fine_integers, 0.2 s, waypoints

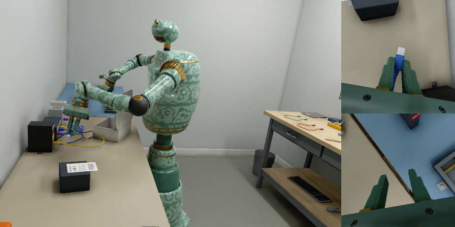R 401 -391 133, 40 -18 -90, -42 -91 -1, 37. L 525 379 152, 20 39 -90, 95 -29 9, 14. Base. Camera 401 1664 627, -24 -93 -26, -97 22 11
40073,-39083,13297,29056,-6359,6752,3691,52497,37903,15201,-22934,-17424,-6035,1409,0,0,0

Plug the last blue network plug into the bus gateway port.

40055,-39095,13242,29035,-6340,6730,3691,52308,33895,18561,-24409,-15593,-6017,0,10,-4,3
